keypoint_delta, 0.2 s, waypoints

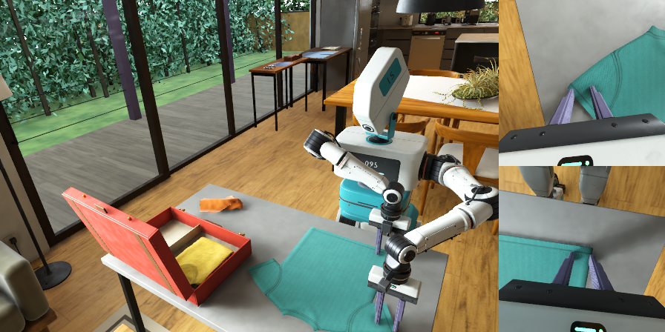R 440 875 966, 0 100 0, 83 0 -56, 36. L 343 877 676, -5 100 -8, -83 0 55, 39. Base. Camera 1672, -3 45 89, 100 7 0

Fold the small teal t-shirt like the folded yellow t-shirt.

R500502500 L500504500500500500500500500
